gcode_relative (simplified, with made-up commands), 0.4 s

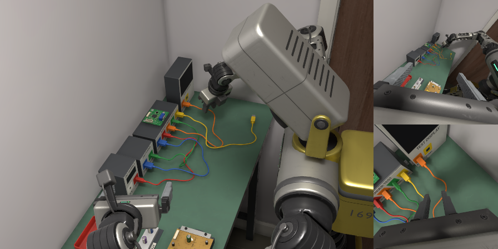R 391 -484 81, 30 -26 -92, -61 -79 2, 29. L 379 186 400, 15 -89 -43, -98 -20 8, 110. Base. Camera 102 704 1071, 23 -72 -66, -97 -26 -6

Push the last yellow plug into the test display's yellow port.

T1 G91 G1 X-52.3 Y-11.4 Z1.8 A-0.4 B-0.2 C-15.7 S28.8
